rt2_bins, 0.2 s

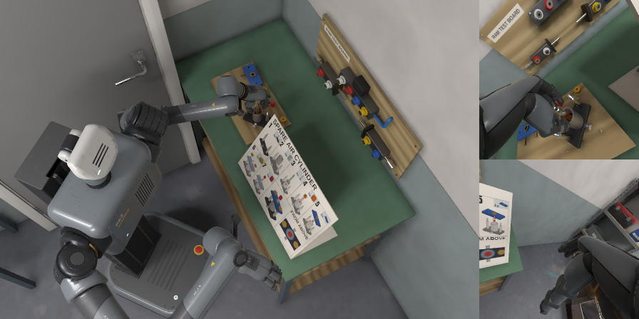R 505 1 296, 0 0 -100, 100 0 0, 96, tips 17 -13 122, 29 106 124, 6 107 125, -18 107 121. L 242 596 109, 0 0 -100, -64 -77 0, 33, tips 17 -22 124, 26 -71 124, 6 -72 125, -13 -41 66. Camera 621 -265 1745, -20 35 -91, 91 41 -4

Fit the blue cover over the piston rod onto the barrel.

0 128 128 128 128 128 128 0 128 128 128 128 128 128 128 128 128 128 128 128 126 133 151 128 128 127 163 128 129 128 128 127 128 128 127 128 128 128 128
